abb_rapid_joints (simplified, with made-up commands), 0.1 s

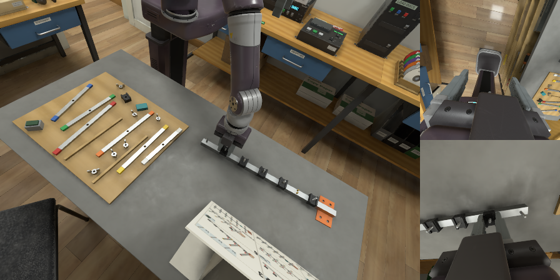R joints 31 50 25 73 1 32 53, 454 -428 42, 1 0 -100, -100 -9 -1, 25. L joints -29 9 2 114 0 55 30, 350 25 321, 0 0 -100, 0 -100 0, 94. Torso joints 803. Base. Camera 530 -801 593, -20 54 -81, 82 55 16
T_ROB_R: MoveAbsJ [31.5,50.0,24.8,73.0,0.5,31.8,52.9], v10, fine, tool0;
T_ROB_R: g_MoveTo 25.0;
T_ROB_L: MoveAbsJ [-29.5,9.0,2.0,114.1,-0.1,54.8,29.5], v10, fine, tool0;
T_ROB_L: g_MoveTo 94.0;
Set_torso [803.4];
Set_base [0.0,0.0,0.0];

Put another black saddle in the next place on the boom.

T_ROB_R: MoveAbsJ [31.4,50.6,24.9,72.6,0.5,31.5,53.0], v30, fine, tool0;
T_ROB_R: g_MoveTo 0.0;
